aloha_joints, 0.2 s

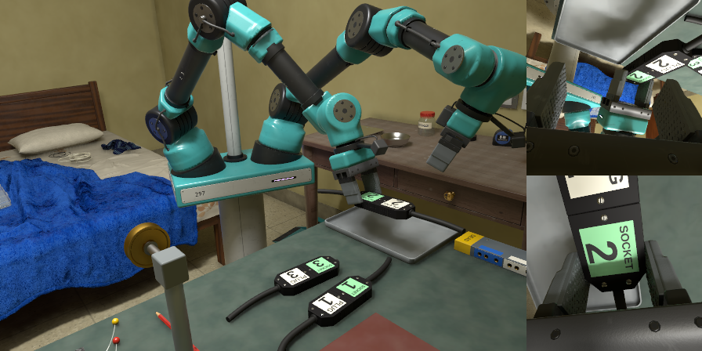R joints -34 53 102 -59 25 65, 644 147 910, 36 14 -92, 35 -94 0, 54. L joints 0 52 54 -2 94 -136, 719 287 1000, -34 -29 -89, 65 -76 0, 85. Camera 1414 -294 1283, -91 25 -34, 29 96 -7
[-0.003, 0.912, 0.935, -0.036, 1.645, -2.366, 0.90, -0.599, 0.925, 1.778, -1.038, 0.430, 1.130, 0.58]

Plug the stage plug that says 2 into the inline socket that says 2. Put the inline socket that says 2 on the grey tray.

[0.009, 0.912, 0.919, -0.042, 1.661, -2.378, 0.90, -0.635, 0.971, 1.743, -1.103, 0.495, 1.373, 0.47]
